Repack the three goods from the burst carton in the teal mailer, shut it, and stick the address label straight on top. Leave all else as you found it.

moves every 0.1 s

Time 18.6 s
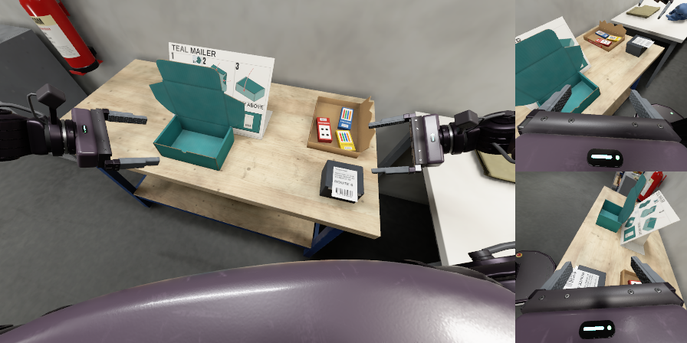C557 R572596330417551525504461592110e615507253 L438585327571554545542518411110e372575228 E493557

R500499499 L500499498
B503503506
B511512521
L498501500 B520523539
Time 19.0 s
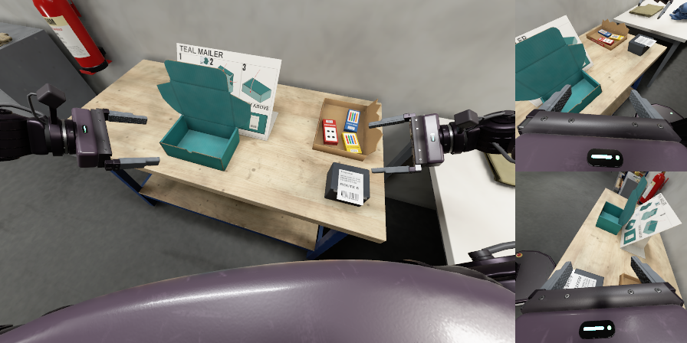C556 R571597331417550525504460592110e614507252 L437584327570555545542519411110e371575231 E493557

B526530551
B527532554
B524528547
L503497495 B516519532
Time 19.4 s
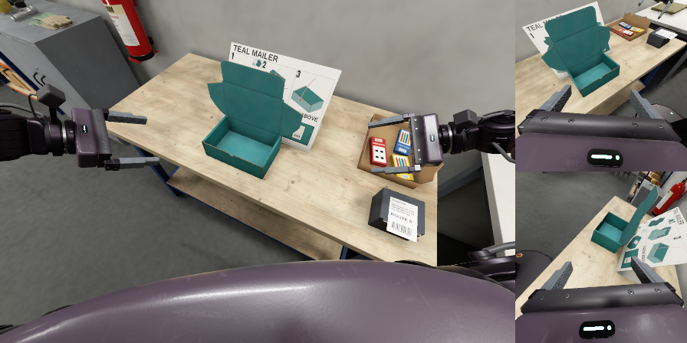C557 R573596330418551525504461592110e619506249 L438586326571554545542518411110e376575227 E493557

B506508513
hold
hold
hold
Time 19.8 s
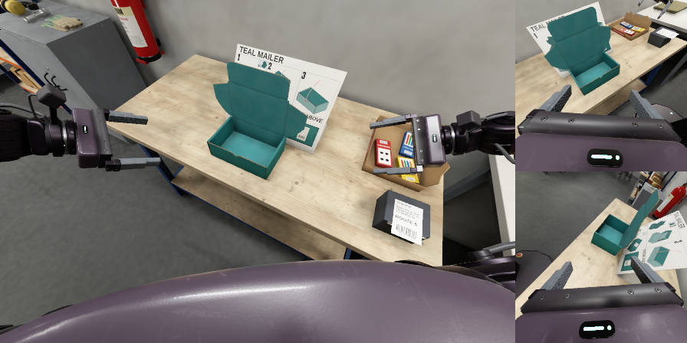C557 R572596330417550525504460592110e614506254 L438584327571555545542519411110e371575229 E493557

hold
hold
hold
R500499497
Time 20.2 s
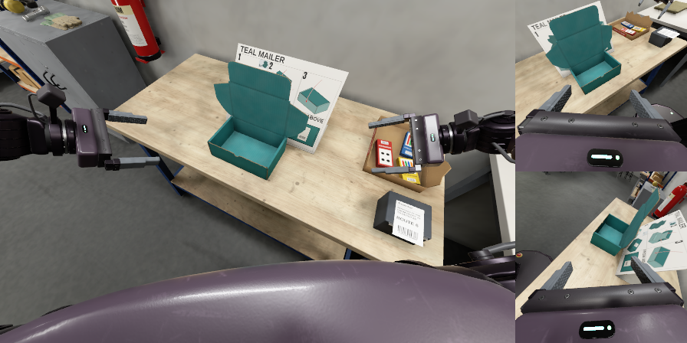C557 R572596330418551525504461592110e616507253 L438585327571554545542518411110e373575228 E493557

hold
hold
E498498
E484483
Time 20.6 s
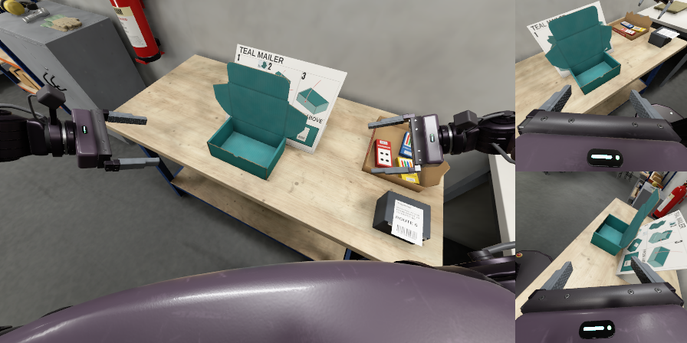C556 R571597331417550525503461592110e615507254 L437585326571554545543518412110e372575227 E493556

E463459
E446441
E447443
E465462
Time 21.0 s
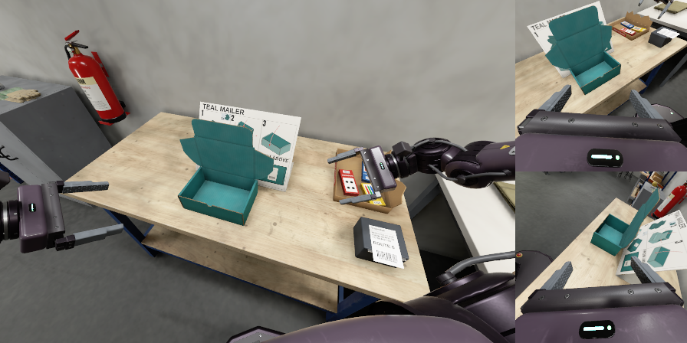C545 R552600340414551509487461591110e609511272 L421589311561554557558518421110e375579202 E482545

hold
hold
hold
hold
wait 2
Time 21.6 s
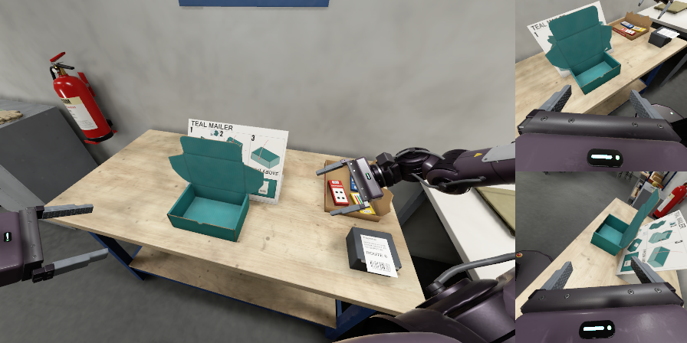C541 R546602342414551504481461590110e606512278 L417590306558554561563518424110e377580194 E479541

R505505507498508501496
R510511515496516501493
R513513518495518501500
R513513518495518501489
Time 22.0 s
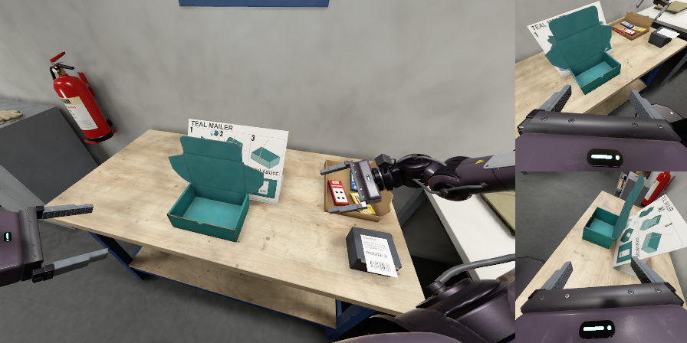C541 R549606347415550518499465594110e609515277 L417590306558554561563518424110e377580194 E479541

R513513518495518501500
R513513518495518501486
R513513518495519501500
R513513517495519501485
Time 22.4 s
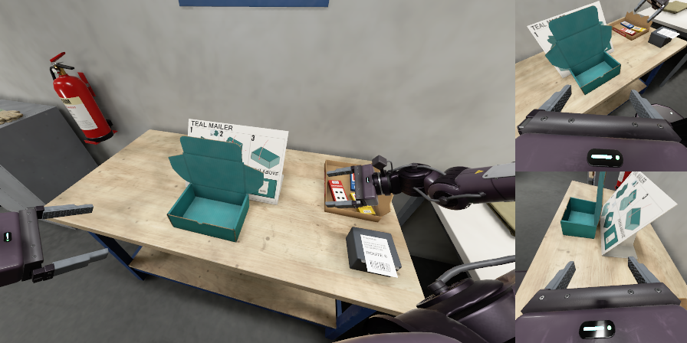C541 R555612356422551537526473593096e611519277 L417590306558554561563518424110e377580194 E479541

R513513517496518501500
R514513517496518501497
R514513517495518501500
R514513517495518501496
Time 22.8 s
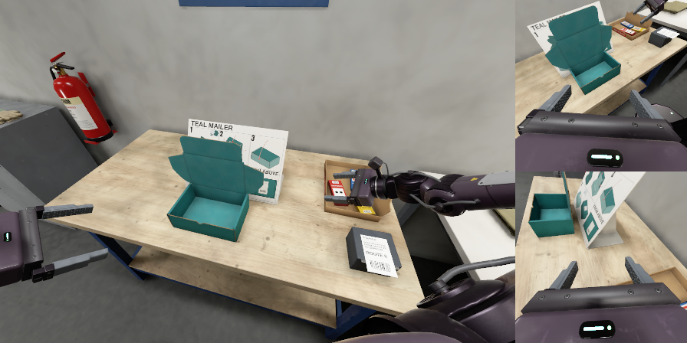C541 R561618364434553553552481584089e614523277 L417590306558554561563518424110e377580194 E479541

R514513517495518501500
R514513516495518501497
R514513516495518501500
R515513516495518501496
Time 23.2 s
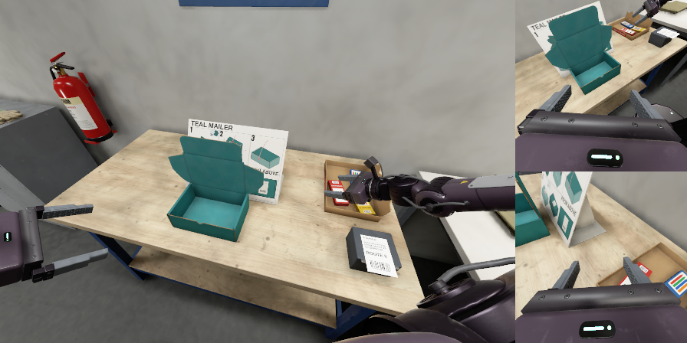C541 R567625372449556565573488567082e615528278 L417590306558554561563518424110e377580194 E479541

R515513516495518501500
R514513515495519501496
R514513515496519501500
R515513515496518501497
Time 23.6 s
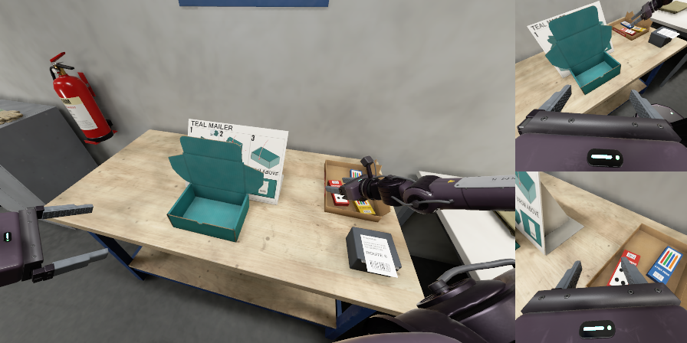C541 R574631380468561573589494545074e617534280 L417590306558554561563518424110e377580194 E479541

R515514514495518501500
R515514514495518501496
R515513514495518501500
R515513514495518501497
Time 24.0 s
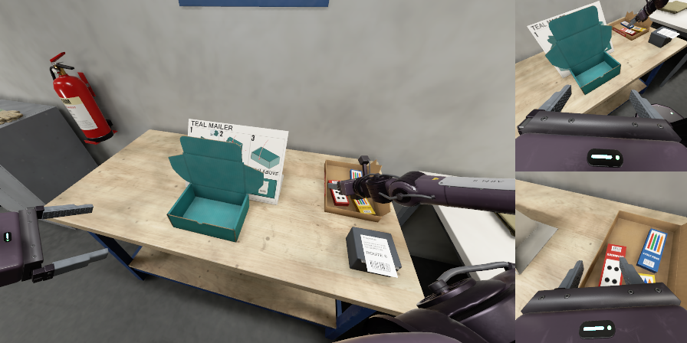C541 R580637386485565574598498522067e619545282 L417590306558554561563518424110e377580194 E479541

R513512513495517501500
R512510511496515500500
R508506507497510500500
R503503502498505500500
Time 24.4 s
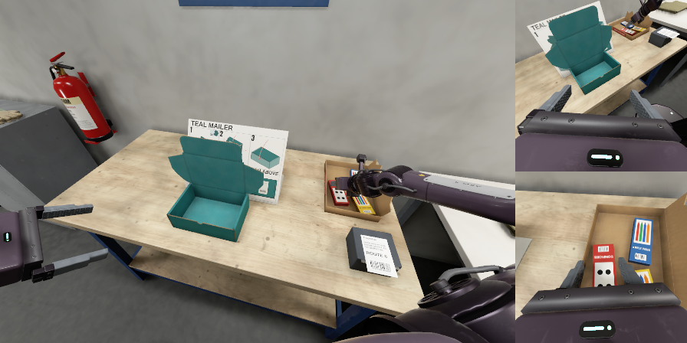C541 R586642392502571571600500497064e619558283 L417590306558554561563518424110e377580194 E479541

hold
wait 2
R500499499
hold
hold
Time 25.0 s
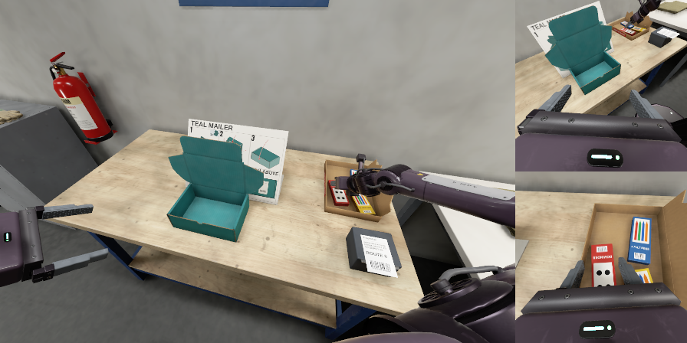C541 R586643392503571570600500495064e619559283 L417590306558554561563518424110e377580194 E479541

R500498498
hold
hold
hold
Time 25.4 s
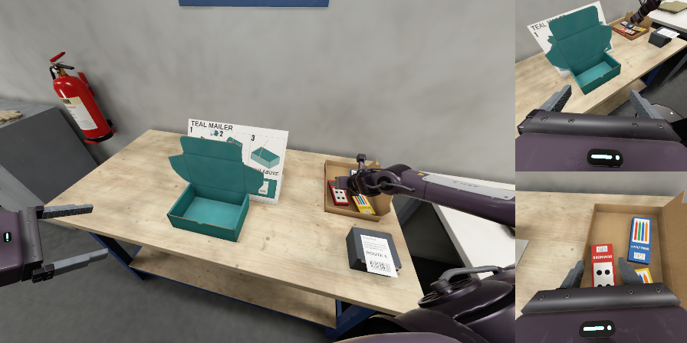C541 R586643392503571570600500495064e619559283 L417590306558554561563518424110e377580194 E479541

R501511505
R502522510501501500500
R502524507
R501520502
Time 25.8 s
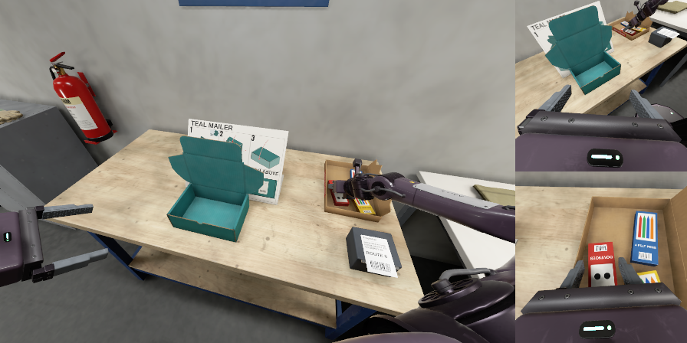C541 R587651395504571571600500495064e617568284 L417590306558554561563518424110e377580193 E479541

R500515499
R500510498
R500504499
hold
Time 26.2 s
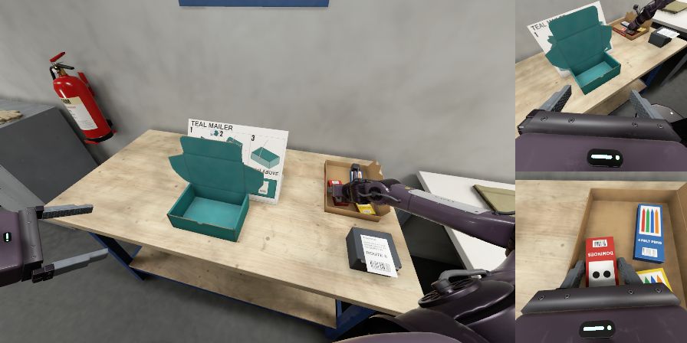C541 R587656395504571571600500495064e616572285 L417590306558554561563518424110e377580194 E479541

hold
R500499498500500500495
hold
R500499499
hold
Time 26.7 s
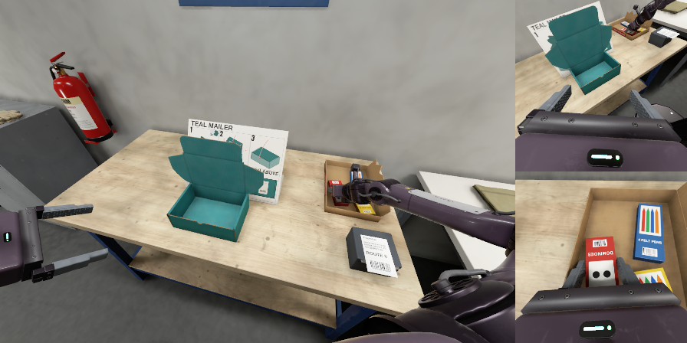C541 R587656395504571571600500495059e616572285 L417590306558554561563518424110e377580194 E479541

R500499499500500500495
hold
R500499499500500500495
hold
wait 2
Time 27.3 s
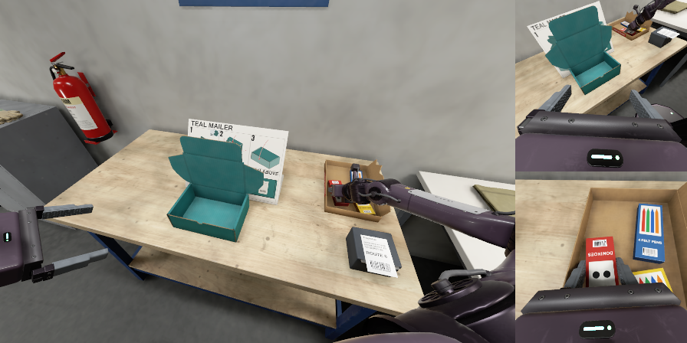C541 R587656395504571571600500495054e616572285 L417590306558554561563518424110e377580194 E479541

R499481498
R498465497
R490463494500496500500
R479472488500492500500
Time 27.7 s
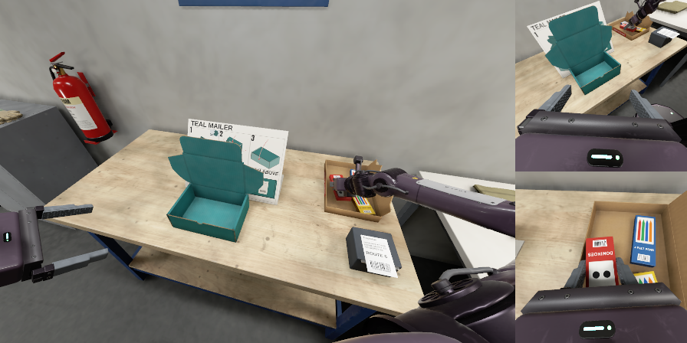C541 R586647394503571571600500495054e618564284 L417590305558554561563518424110e377580193 E479541

R467482480501488500500
R457491474501484500500
R454495470500482500500
R455494469500482501500
